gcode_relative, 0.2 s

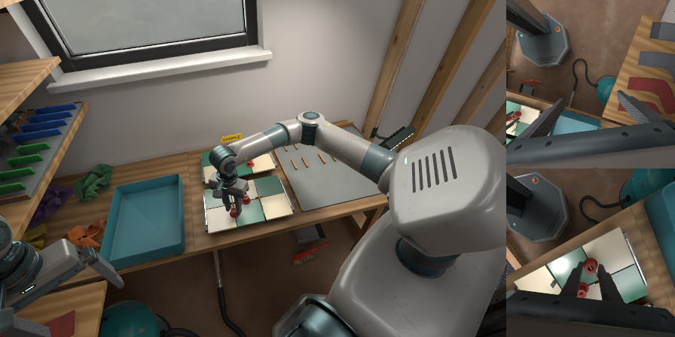R 560 36 83, 0 0 -100, 90 44 0, 35. L 435 479 315, 0 0 -100, 0 100 0, 128. Base. Camera 88 289 817, 56 -43 -70, -65 -75 -6

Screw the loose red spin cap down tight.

T1 G91 G1 X0.1 Y0.3 Z-5.0
